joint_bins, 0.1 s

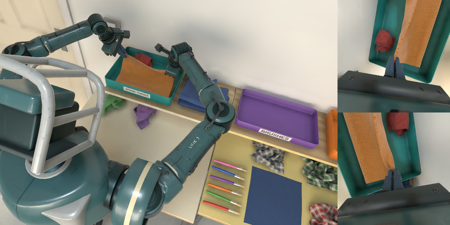R joints 99 26 -95 70 92 -64 -48, 646 -101 423, 39 26 -88, 91 0 41, 4. L joints 95 29 -84 71 88 -71 -51, 643 123 443, 38 -27 -88, -92 -1 -39, 3. Torso joints 500. Base. Camera -127 -306 1167, 59 14 -80, 33 -94 7

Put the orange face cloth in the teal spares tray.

126 127 127 125 127 132 126 3 126 126 128 123 127 130 124 0 128 128 128 128
